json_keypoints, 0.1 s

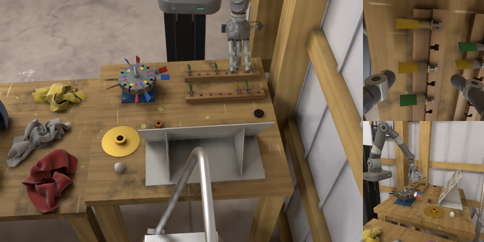R 437 256 81, 22 2 -97, 97 12 22, 84, tips 0 -54 176, 30 125 157, 0 52 178, -30 125 157. Base. Camera 1717 162 1217, -63 -7 -77, -8 100 -3
{"arm": {"points": [410.5, 253.7, 197.5, 387.2, 249.8, 69.0, 487.3, 261.9, 92.1], "thumb": [0.0, -54.5, 175.7], "index": [30.3, 124.5, 157.2], "middle": [0.0, 52.3, 178.3], "ring": [-30.3, 124.8, 156.6]}, "base": [0.0, 0.0, 0.000]}

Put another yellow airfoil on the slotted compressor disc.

{"arm": {"points": [408.6, 251.6, 178.8, 385.7, 248.4, 50.1, 486.2, 260.6, 74.0], "thumb": [0.0, -54.4, 175.7], "index": [30.3, 124.0, 157.2], "middle": [0.0, 52.2, 178.4]}}
